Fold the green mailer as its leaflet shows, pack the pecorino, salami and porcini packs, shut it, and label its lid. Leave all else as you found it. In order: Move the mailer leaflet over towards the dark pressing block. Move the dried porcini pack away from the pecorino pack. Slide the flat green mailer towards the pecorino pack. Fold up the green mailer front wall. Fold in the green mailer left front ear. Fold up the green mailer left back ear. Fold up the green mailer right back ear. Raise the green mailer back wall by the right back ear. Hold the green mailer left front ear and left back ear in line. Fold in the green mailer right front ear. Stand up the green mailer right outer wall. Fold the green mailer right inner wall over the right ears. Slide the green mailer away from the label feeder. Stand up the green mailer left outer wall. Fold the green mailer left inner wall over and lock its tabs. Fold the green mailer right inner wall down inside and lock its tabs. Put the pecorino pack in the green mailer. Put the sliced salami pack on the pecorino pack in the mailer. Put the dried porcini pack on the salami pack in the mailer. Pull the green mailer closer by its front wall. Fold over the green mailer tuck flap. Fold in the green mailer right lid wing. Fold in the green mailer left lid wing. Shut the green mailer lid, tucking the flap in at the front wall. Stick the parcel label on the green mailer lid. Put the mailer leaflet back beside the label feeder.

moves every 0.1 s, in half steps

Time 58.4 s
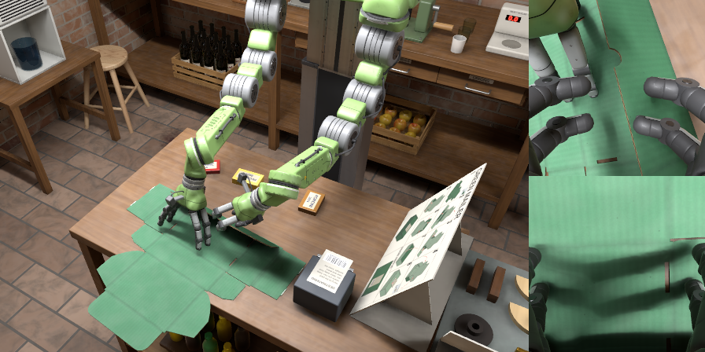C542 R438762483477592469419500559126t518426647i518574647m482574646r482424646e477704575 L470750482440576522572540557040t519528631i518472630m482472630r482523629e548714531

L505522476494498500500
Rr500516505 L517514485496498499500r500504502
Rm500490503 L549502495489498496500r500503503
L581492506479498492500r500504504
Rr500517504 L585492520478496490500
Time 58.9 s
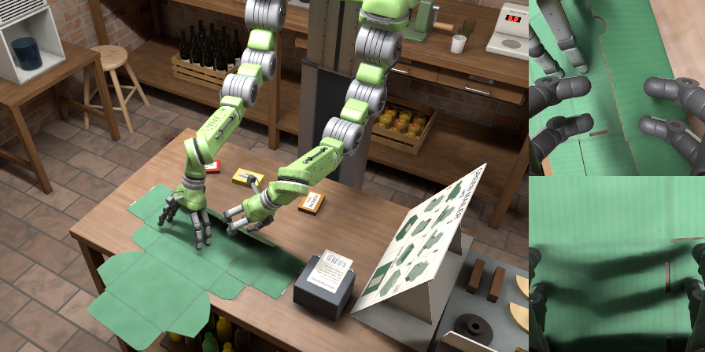C542 R438762483477592469419500559126t518426647i518574647m482575646r482425646e477704575 L480751479443581512572543554040t519528631i518472630m482472630r482528630e553718536

L576502525483494487500r500502502
Rm500489504 L582532515486496486500
Rm500488504r500517505e509514499 L589552502489498485500e539540539
L561540498494498489500r500499499
Rr500517506 L522516498r500498498
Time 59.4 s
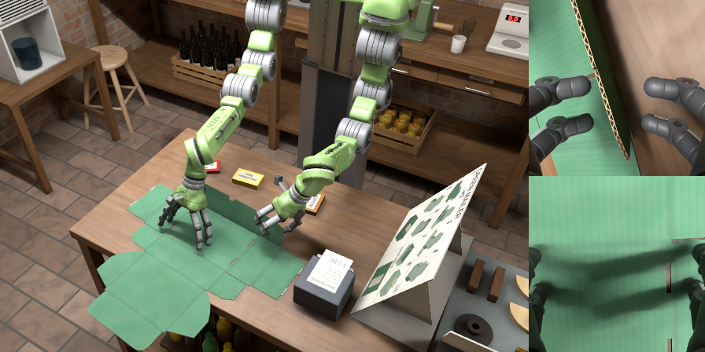C542 R438762483477592469419500559126t518426647i518574647m482575646r482425645e477703575 L500759482452588500575542552040t519528631i518472630m482472630r482530632e563727547

hold
Rm500487504r500518506
Rr500518506
Rr500518507
Rr500519507 L499502497
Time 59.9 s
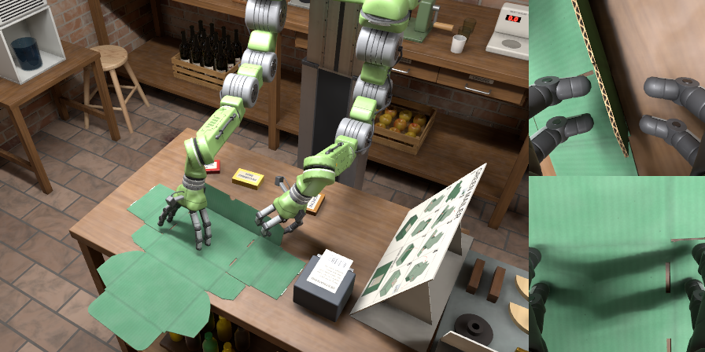C542 R438762483477592469419500559126t518426647i518574647m482574646r482425646e477703575 L500759482452588500575541552040t519528631i518472630m482472630r482528630e563726547

L498504495
Rm500488504
hold
Rr500520506
hold
R503540510509496505500 L492496482496512499500
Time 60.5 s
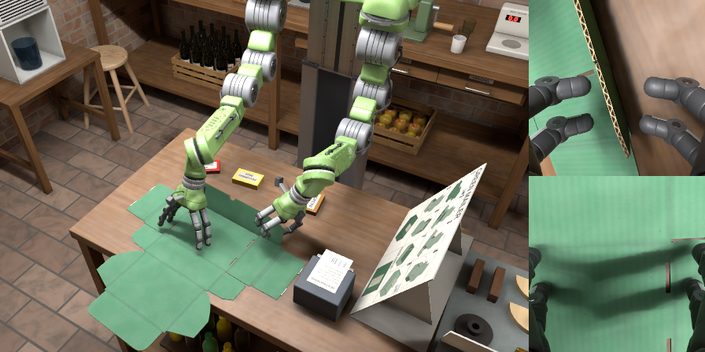C542 R438762483477592469419500559126t518426647i518574647m482574646r482425647e477703575 L500759481452588500576541551040t519528631i518472630m482472630r482528630e563726547

R498530510504496500500 L480488452490534494500
R496524509503498499500 L460484437483554489500
Rm500487505 L439486447478566490500
Rr500517504 L428490470473572492500
Rr500516504 L426494491472574496500r500499500
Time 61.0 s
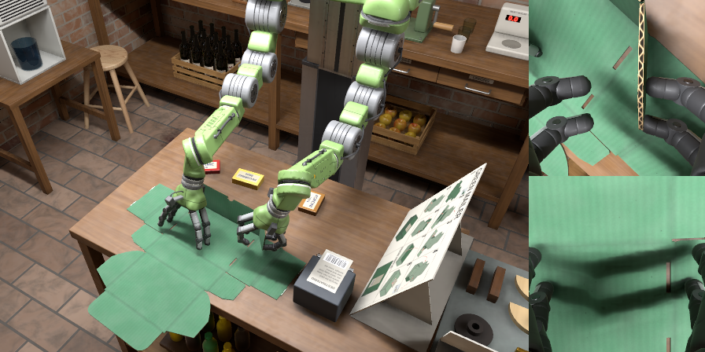C542 R438762483479593469419501558126t518426647i518574647m482574647r482428648e476703575 L487756469462592508592539495041t519529631i518472630m482472630r482529630e551716530

R497524507500498500500 L429500511475570499500
R497524507500498500500m500487504r500516504 L436504527478566500500
Rr500515504 L448506540481560504500
Rr500514503 L459506551483556504500
Rr500513503 L468508554491542501500t500498499
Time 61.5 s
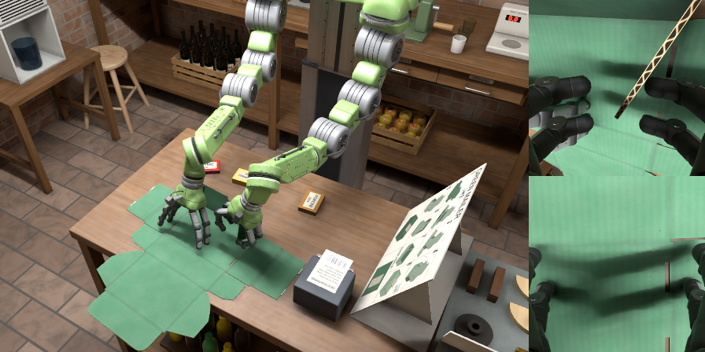C542 R438762483478593469419500558126t518426647i518574647m482573647r482429647e476703575 L473757478466593512572534440041t519529631i518472630m482472630r482528630e541714530

L476510551503518493500
Rr500512503 L486514548509498487500
Rm500489503 L495516545512492485500t499499500
Rr500511504 L501516537509492488500
L503510520
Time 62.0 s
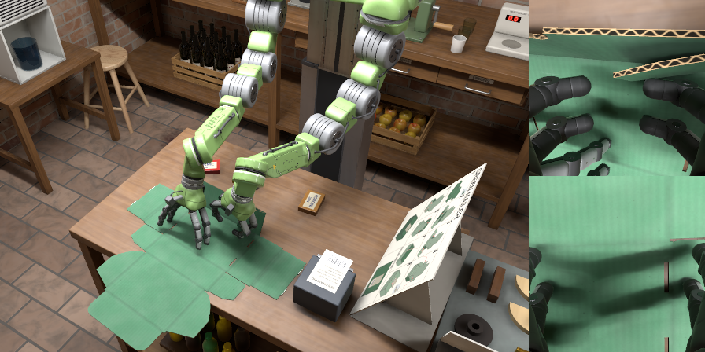C542 R438762483478593469419500558126t518426647i518574647m482573647r482428647e476703575 L472761489475595518576531443039t518527630i518472630m482472630r482528630e538713534

Rm500490503r500511504 L504498489498502506500
L505480448489510517500t500500501
Rm500491503r500510503 L518474419489494517500
L543478411502456507500
L545480410500446500500t501501500
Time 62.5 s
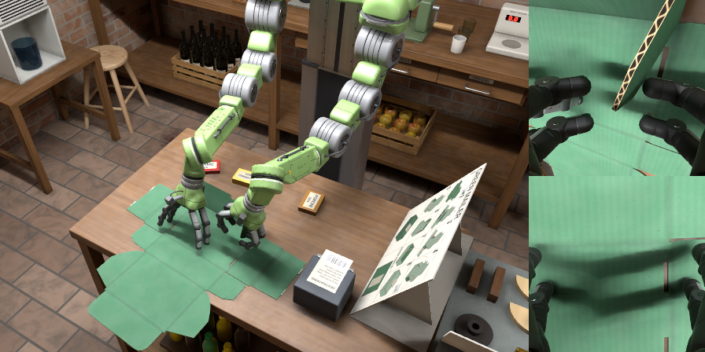C542 R438762483478593469419500558126t518426647i518574647m482572647r482428647e476703575 L478756473465593510582535454039t518527631i518472630m482472630r482528630e542713529

Rm500492503r500509503 L526468405477472498500
L504466401463490496500
Rm500492503r500508503 L493476396460486498500
L488494392462478498500
Rr500507503 L486510392465474502500
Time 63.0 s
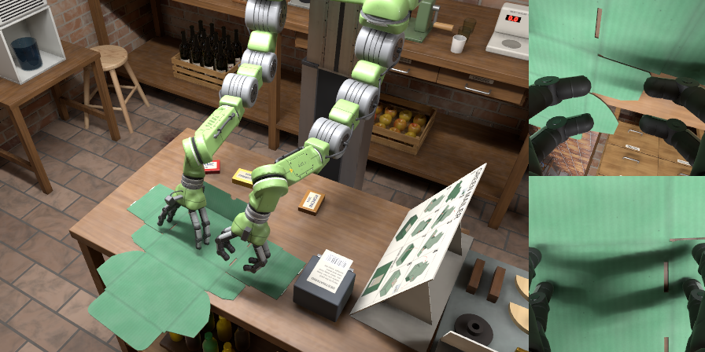C542 R438762483478593469419500558126t518426647i518574647m482573647r482428648e476703575 L479751444468592477590521461040t519528631i518472630m482472630r482528630e541708523

Rm500493502r500507502 L485518395467472502500
Rr500506502 L486520402470474501500
Rm500494502 L488514431476480501500
L493506467
Rr500505502 L496502494
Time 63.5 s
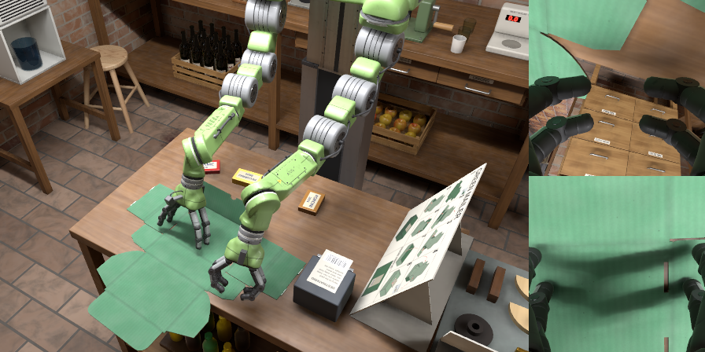C542 R438762483478593469419500558126t518426647i518574647m482573647r482428647e476703575 L477754426473585456595517474040t519528631i518472630m482472630r482528630e537703517

hold
Rm500495502r500504501
hold
hold
Rr500503501 L497500503
Rm500496502
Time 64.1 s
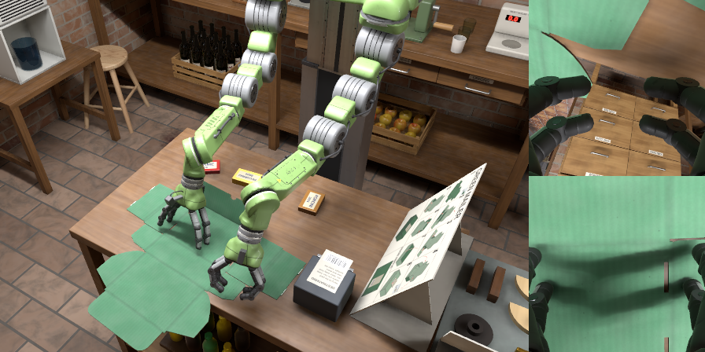C542 R438762483478593469419500558126t518426647i518574647m482573647r482428647e476703575 L476754426472585455595517473040t519528631i518472630m482472630r482528630e537703518

Rr500502501
hold
hold
Rm500497502r500501501 L493528508
L486552514
Rm500498501 L486550514
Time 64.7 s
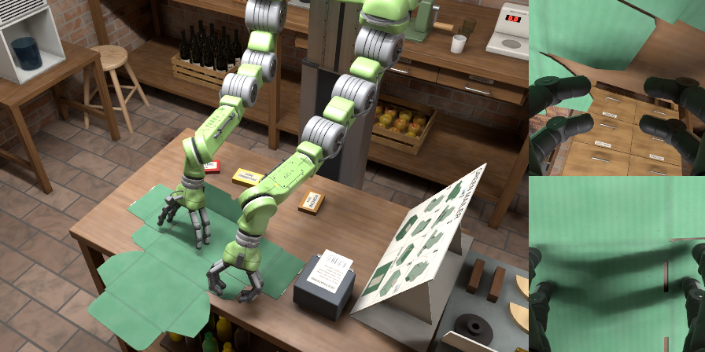C542 R438762483478593469419500558126t518426647i518574647m482572648r482428648e476703575 L475761428473585455595517473040t519528631i518472630m482472630r482528630e536704518

Rr500499500 L488528508
L491516507
Rm500499500 L493510508
Rr500499499 L490506509
L485504511501500503500
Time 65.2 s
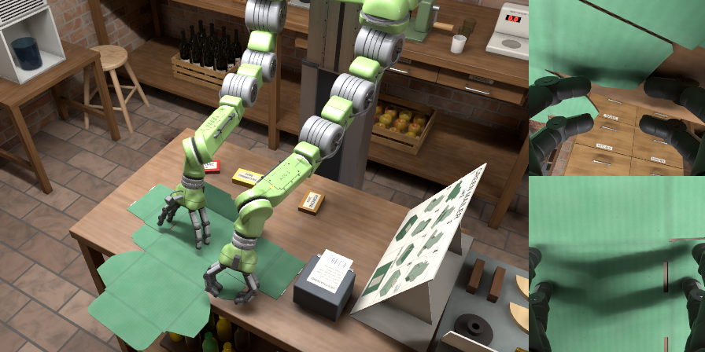C542 R438762483478593469419500558126t518426647i518574647m482573647r482427647e476703575 L472764429472585455595517473041t519529631i518472630m482472630r482528630e535705519

L488500508508500512500
Rm500499500r500499499 L493498506515500521500
Rm500499500 L499496504520500527500t500496499
Rm500499500r500498500 L501494503520500527500t500494499
Rr500498500 L499490502520500527500t500493498
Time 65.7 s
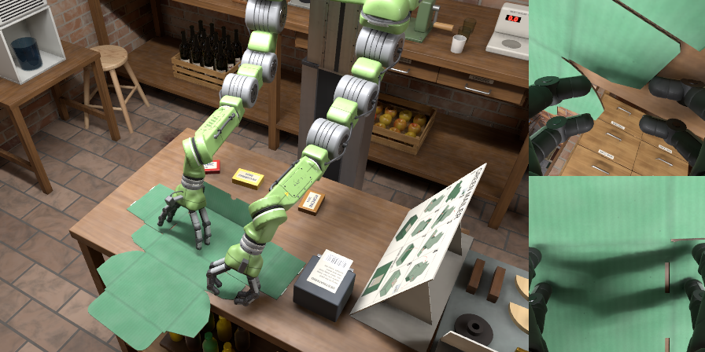C542 R438762483478593469419500558126t518426647i518574647m482574646r482426646e476703575 L472762429456584467590538477044t518532632i518472630m482472630r482528630e539704516

Rr500498500 L497486503518500526500t500493498
Rm500498501 L496480505518498526500t500492497
L493476506517500524500
Rm500496502 L487468512509502514500t500492497
Rm500495502 L478462519499506504500
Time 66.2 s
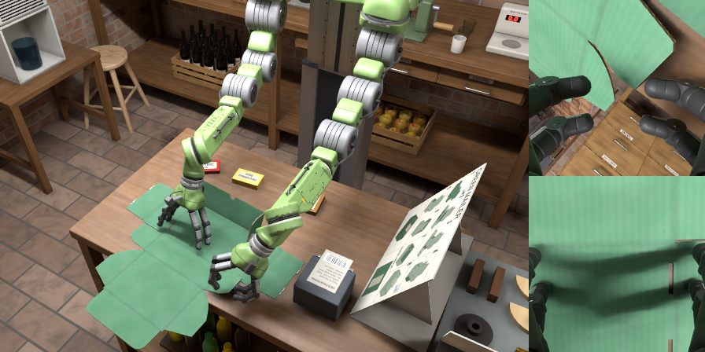C542 R438762483479593469419501558126t518426647i518574647m482577645r482425646e476703576 L471756430443578476582554481041t518529630i518472630m482472630r482528630e543702513

Rm500494503r500501500 L467460530489516496500t500494499
Rm500493503 L460462538481524493500
Rm500492504 L450470545478528491500t500498501
Rr500502501 L447480548478528490500t500501502
Rm500491503 L445492549478528490500t500502503
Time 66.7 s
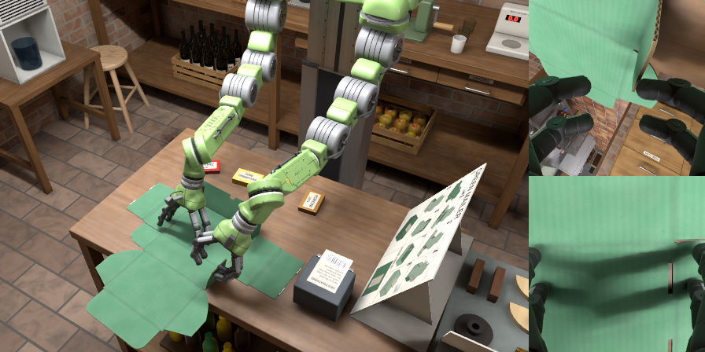C542 R438762483478593469419500558126t518426647i518574647m482577646r482424646e476703576 L460746440443578475578542454034t518522628i518472630m482472630r482528630e539704518

Rm500491503r500503502 L445506549478528490500t500504503
Rm500490503 L451524543484516492500t500505504
Rr500504502 L457540535492504493500t500507504
Rr500505502 L462542526496498494500t500505502
Rm500490504r500506502 L468542522
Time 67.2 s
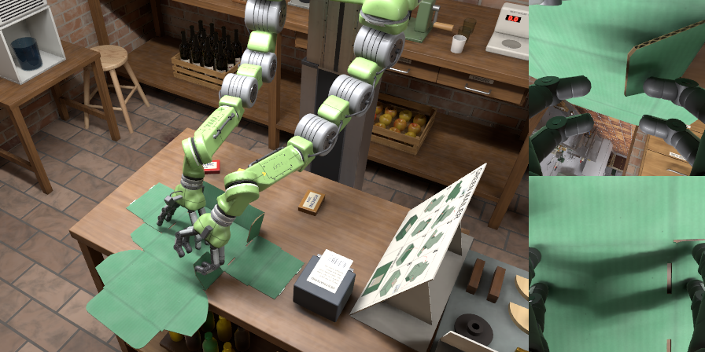C542 R437762483478593469419500558126t518426647i518574647m482576646r482424646e476703576 L448753449447580472576531443041t518529632i518472630m482472630r482528630e532707524

Rm500489504 L476544519
Rr500506502 L483544515501500503500
Rr500507503 L490528509
Rm500488505 Lt500500499
Rm500487505
Rr500508503
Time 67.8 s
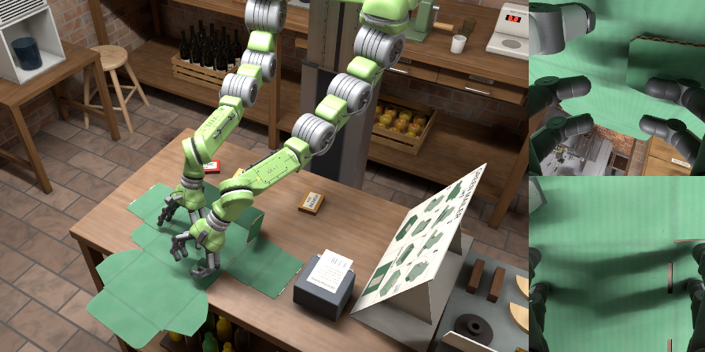C542 R438762483478593469419500558126t518426647i518574647m482576646r482424646e476703575 L445760451446580472576532443042t518530631i518472630m482472630r482528630e530707526

Rt500503500i500497500m500489503r500508502 L502500501500500500500t501499500
R500514504t500509500i500492500m500487501r500511501 L519476490497498492500
R500502504t500512500i500488500m500485501r500514501 L540452479492500486500
R500474504t500511500i500489500m500484502r500515502 L567452481493508480500t500499500
R500448504t500508500i500489500m500485502r500515501 L589474498496516477500
